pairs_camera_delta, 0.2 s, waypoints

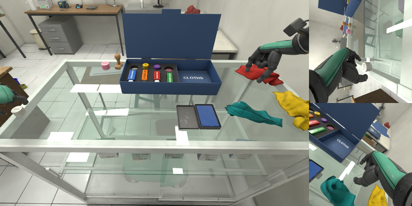R 353 -104 495, -14 71 69, -13 -71 70, 33, tips 15 14 125, 15 80 125, 7 43 74, -10 40 66, -21 39 59. L -511 16 507, -35 35 87, -71 51 -49, 34, tips 15 -13 125, 15 -81 125, 6 -44 74, -10 -41 66, -21 -39 60. Base. Head 0 44. Camera 414, 0 -70 -71

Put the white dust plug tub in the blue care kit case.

R: position x=+0 y=+0 z=+0 thumb thumb_x=+0 thumb_y=+0 thumb_z=+0 index index_x=+0 index_y=+0 index_z=+0 middle middle_x=+0 middle_y=+0 middle_z=+0 ring ring_x=+0 ring_y=+0 ring_z=+0 little little_x=+1 little_y=+0 little_z=-1 | L: position x=+0 y=+7 z=+7 rotation rx=-0.2 ry=+0.0 rz=+0.0 thumb thumb_x=+0 thumb_y=+1 thumb_z=+0 index index_x=+0 index_y=-1 index_z=+0 middle middle_x=+0 middle_y=+0 middle_z=+0 little little_x=+0 little_y=+0 little_z=+0 | base forward=+0 left=+0 turn_left=+0.0
